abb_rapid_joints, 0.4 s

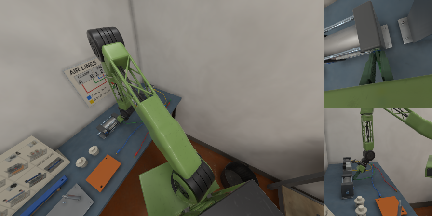R joints -18 53 130 -25 -35 9, 729 280 54, 39 39 -83, 58 -81 -11, 13. Torso joints 805. Base. Head -23 47. Camera 14 164 877, 63 -27 -73, -39 -92 0
MoveAbsJ [-18.0,52.6,129.7,-25.3,-35.5,9.4], vmax, fine, tool0;
g_MoveTo 13.3;
Set_torso [805.3];
Set_base [0.0,0.0,0.0];
Set_head [-23.1,46.7];

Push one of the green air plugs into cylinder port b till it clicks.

MoveAbsJ [-17.9,52.6,129.7,-25.5,-35.4,9.5], vmax, fine, tool0;
g_MoveTo 24.5;
